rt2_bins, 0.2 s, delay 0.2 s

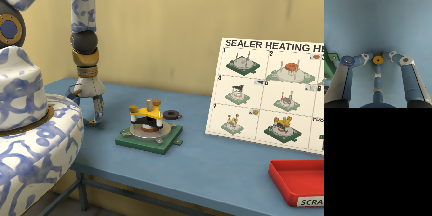R 378 53 19, -1 0 -100, 50 87 -1, 28, tips 0 -22 147, 19 10 147, -19 11 147. Base. Camera -280 -458 404, 85 35 -39, 38 -92 0

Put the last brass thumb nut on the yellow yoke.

0 128 128 128 128 128 128 217 128 131 128 125 126 128 131 126 128 128 128 128
